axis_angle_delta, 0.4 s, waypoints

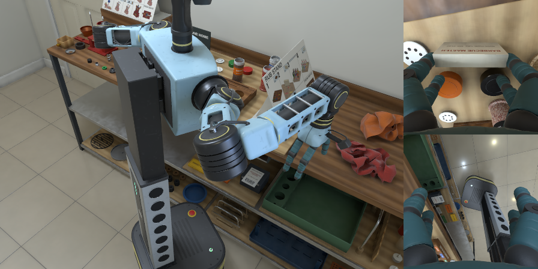R 241 -420 314, 0 0 -100, -95 -31 0, 112, tips 19 -66 131, 19 66 131, -19 66 131, -19 -66 131. L 147 584 60, 0 0 -100, 94 35 0, 86, tips 19 51 132, 19 -52 132, -19 -48 132, -19 48 132. Base. Camera -299 -856 966, 33 66 -67, 90 -43 2

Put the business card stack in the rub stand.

right position: 0.0 0.0 0.0; rotation: -0.02 1.00 0.08 0.1; thumb: 0.0 0.0 0.0; index: 0.0 0.0 0.0; middle: 0.0 0.0 0.0; ring: 0.0 0.0 0.0
left position: 0.1 -0.1 3.1; rotation: -0.09 -0.54 -0.84 0.5; gripper: 6.8; thumb: 0.0 -3.6 -0.6; index: 0.0 4.9 -1.1; middle: 0.0 4.4 -0.9; ring: 0.0 -4.4 -0.9
base: 0.0 0.0 0.0
